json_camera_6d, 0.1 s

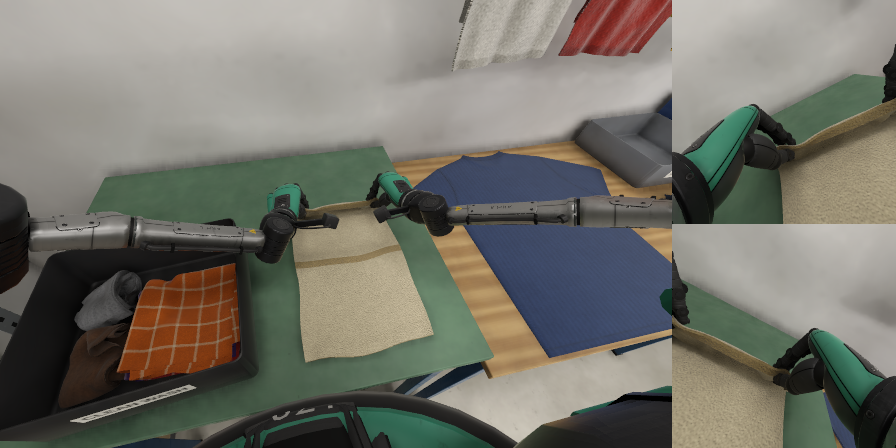R 95 -66 701, -32 25 91, -17 -96 20, 0, tips 14 34 126, 24 47 125, 7 49 126, -10 43 56, -22 42 51. L -85 -41 676, 14 17 97, 18 96 -20, 0, tips 14 -34 126, 25 -49 125, 7 -50 126, -10 -43 56, -22 -42 51. Base. Head -11 49. Camera 1410, 1 -64 -77
{"right": {"position": [0.095, -0.066, 0.701], "rotation": [-0.930, 0.092, -0.357, -0.173, -0.964, 0.203], "gripper": 0.000, "thumb": [0.014, 0.034, 0.126], "index": [0.024, 0.047, 0.125], "middle": [0.007, 0.049, 0.126], "ring": [-0.010, 0.043, 0.056], "little": [-0.022, 0.042, 0.051]}, "left": {"position": [-0.085, -0.041, 0.676], "rotation": [0.973, -0.205, -0.103, 0.182, 0.963, -0.199], "gripper": 0.000, "thumb": [0.014, -0.034, 0.126], "index": [0.025, -0.049, 0.125], "middle": [0.007, -0.050, 0.126], "ring": [-0.010, -0.043, 0.056], "little": [-0.022, -0.042, 0.051]}, "base": [0.000, 0.000, 0.000], "head": [-0.199, 0.848]}

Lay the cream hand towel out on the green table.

{"right": {"position": [0.096, -0.059, 0.702], "rotation": [-0.928, 0.098, -0.360, -0.169, -0.970, 0.174], "gripper": 0.000, "thumb": [0.017, 0.053, 0.120], "index": [0.021, 0.041, 0.122], "middle": [0.006, 0.042, 0.122], "ring": [-0.011, 0.042, 0.056], "little": [-0.022, 0.042, 0.051]}, "left": {"position": [-0.084, -0.034, 0.677], "rotation": [0.975, -0.195, -0.102, 0.177, 0.970, -0.168], "gripper": 0.000, "thumb": [0.016, -0.053, 0.120], "index": [0.021, -0.040, 0.122], "middle": [0.006, -0.043, 0.122], "ring": [-0.010, -0.044, 0.056], "little": [-0.021, -0.041, 0.051]}, "base": [0.000, 0.000, 0.000], "head": [-0.199, 0.848]}
